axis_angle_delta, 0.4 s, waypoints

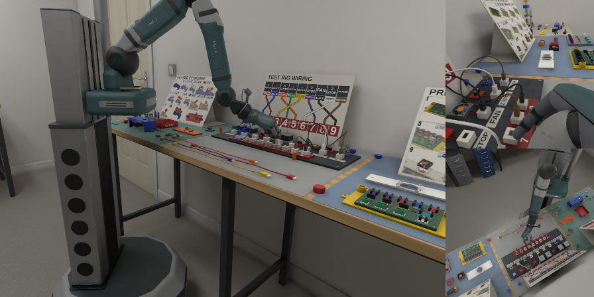R 619 -56 68, 54 44 -72, 60 -80 -4, 10, tips 14 30 124, 15 65 125, 6 43 70. Base. Camera 352 -1050 297, 7 96 -27, 100 -7 3

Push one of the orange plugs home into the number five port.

position: -1.4 -1.1 5.1; rotation: 0.05 -0.05 -1.00 1.4; gripper: 0.9; thumb: 0.1 0.0 0.0; index: 0.0 0.0 0.0; middle: 0.0 0.0 0.4
base: 0.0 0.0 0.0
